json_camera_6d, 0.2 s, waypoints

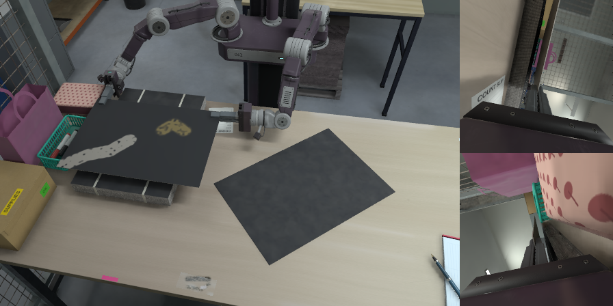R -513 -201 1568, -14 77 -63, 4 64 77, 2. L -61 -142 1496, -99 -5 9, -4 -64 -77, 2. Camera 1891, -4 -65 -76
{"right": {"position": [-0.513, -0.201, 1.568], "rotation": [-0.989, -0.086, 0.122, 0.040, 0.637, 0.770], "gripper": 0.002}, "left": {"position": [-0.061, -0.142, 1.496], "rotation": [-0.101, 0.769, -0.631, -0.040, -0.637, -0.770], "gripper": 0.002}}

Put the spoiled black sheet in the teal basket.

{"right": {"position": [-0.509, -0.223, 1.552], "rotation": [-0.990, -0.073, 0.124, 0.060, 0.570, 0.819], "gripper": 0.000}, "left": {"position": [-0.056, -0.168, 1.480], "rotation": [-0.087, 0.821, -0.565, -0.060, -0.570, -0.819], "gripper": 0.000}}
